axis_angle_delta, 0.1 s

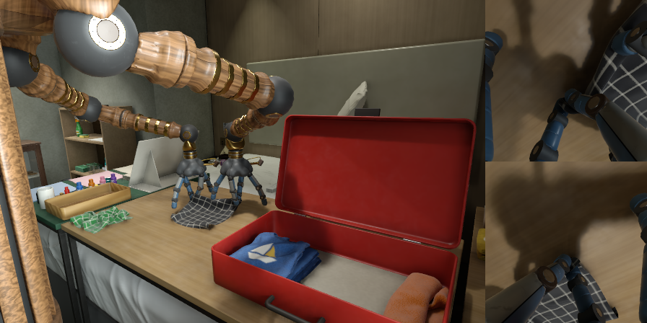R 729 33 55, 0 0 -100, -96 -28 0, 0, tips 0 -4 181, 116 0 177, -2 11 183, -116 0 177. L 672 243 42, 0 0 -100, 7 -100 0, 0, tips 0 11 182, 116 0 177, -1 -7 182, -115 0 177. Base. Camera -184 -768 502, 75 63 -23, 64 -77 -4

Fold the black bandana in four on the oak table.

right position: 1.2 -0.3 0.7; rotation: -0.06 0.07 1.00 1.0; thumb: 0.0 2.0 -1.1; index: 0.0 0.0 0.0; middle: 0.2 -3.2 -1.9; ring: 0.0 0.0 0.0
left position: 1.2 -0.2 0.5; rotation: -0.03 0.03 -1.00 2.0; thumb: 0.0 -2.4 -1.4; index: 0.0 0.0 0.0; middle: 0.1 3.0 -1.8; ring: 0.0 0.0 0.0
base: 0.0 0.0 0.0
